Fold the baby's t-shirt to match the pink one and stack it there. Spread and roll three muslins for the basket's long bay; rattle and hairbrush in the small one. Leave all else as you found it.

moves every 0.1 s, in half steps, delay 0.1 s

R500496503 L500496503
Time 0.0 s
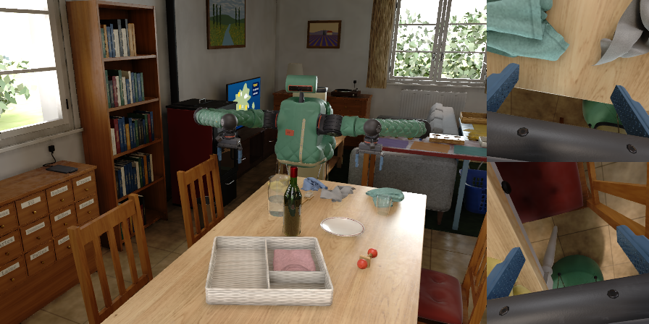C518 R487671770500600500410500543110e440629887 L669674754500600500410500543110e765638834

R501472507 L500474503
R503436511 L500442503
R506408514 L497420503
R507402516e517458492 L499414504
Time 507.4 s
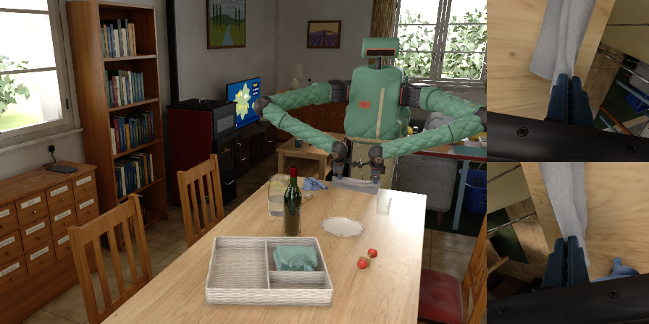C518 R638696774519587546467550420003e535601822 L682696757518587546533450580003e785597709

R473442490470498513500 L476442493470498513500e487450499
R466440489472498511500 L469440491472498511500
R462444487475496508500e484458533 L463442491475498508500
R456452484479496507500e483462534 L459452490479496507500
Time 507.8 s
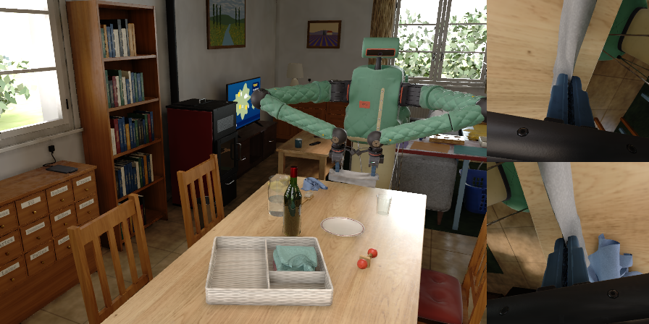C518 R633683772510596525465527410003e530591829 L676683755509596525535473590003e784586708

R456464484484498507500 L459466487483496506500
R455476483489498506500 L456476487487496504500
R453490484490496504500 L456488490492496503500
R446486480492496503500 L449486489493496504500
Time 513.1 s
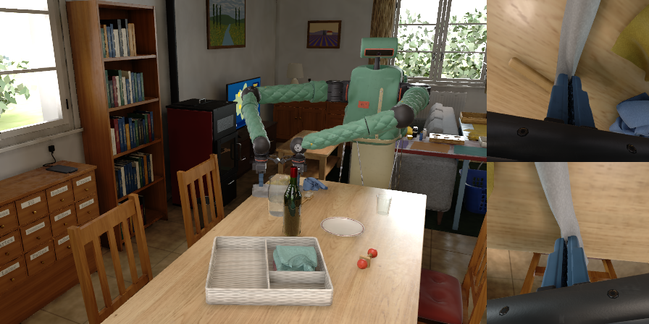C518 R528694740500600500491500400003e519592859 L575694736500600500509500600003e695597723

R504522530 L506522528e482524513
R504522530 L506522528
R506522528 L506524528
R504522524503500500500 L504524524503500500500
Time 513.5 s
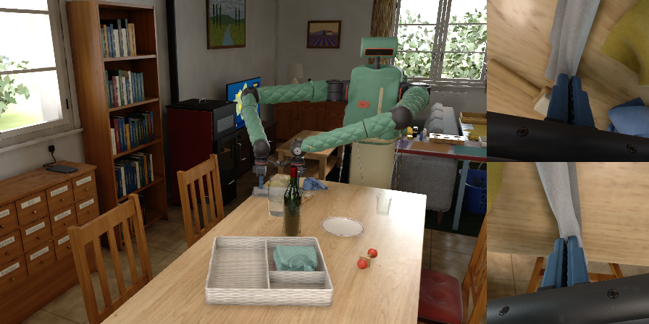C518 R529701747500600500491500400003e518594863 L575701743500600500509500600003e693599724

R501514504511500500500 L503514506511500500500
R500504483521500499500 L500504483521500499500
R501502470527500499500 L501502467527500499500
R501504467530500499500 L501506467530500499500
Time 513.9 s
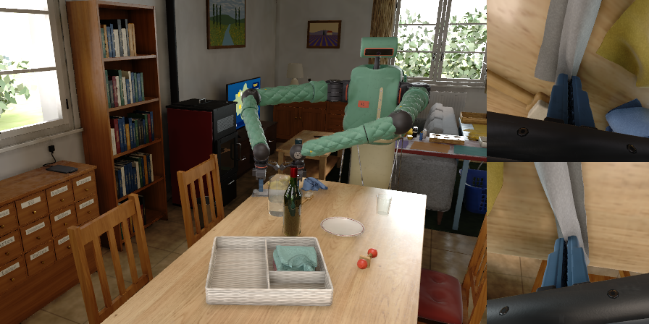C518 R528704746501599510491510401003e519595858 L575704742501599510509490599003e694605725

R501508473527500499500 L501508473527500499500
R500508480524500499500 L500512480523500497500
R499510487514500500500 L500510489516500499500
R501508490508500500500 L501510493e480526517
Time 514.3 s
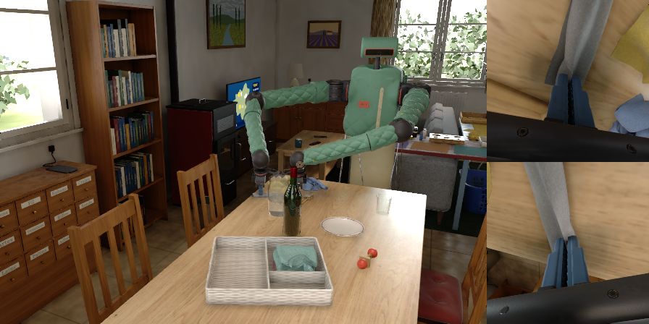C518 R528706741503596527491527404003e525598842 L575706737503596527509473596003e695615726

Re517514463 L504504496
R503498500 L504500499500500500500
L503498500
hold
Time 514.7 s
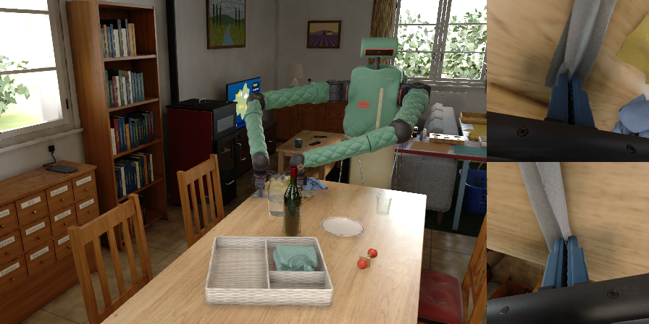C518 R528708740503595531491531405003e526598838 L575708736503595531509469595003e695616726

hold
hold
R501498501
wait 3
R500498494 L501498493
R500500489500500500510 L501498487500500500510
